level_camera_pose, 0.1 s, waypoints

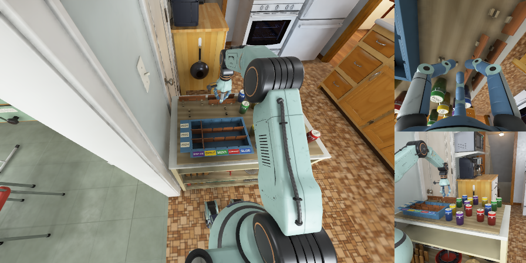R 147 581 601, 1 100 1, 15 -1 99, 22, tips 0 -19 147, 16 10 146, -16 9 147. Base. Head -4 58. Camera 684, 0 85 53, 100 0 0
R537645400501600501515499599022t500500500i500500500m500500500 B500500500 E500500

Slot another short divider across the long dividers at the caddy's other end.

R538645404500600502506498600022m500500499 E500499
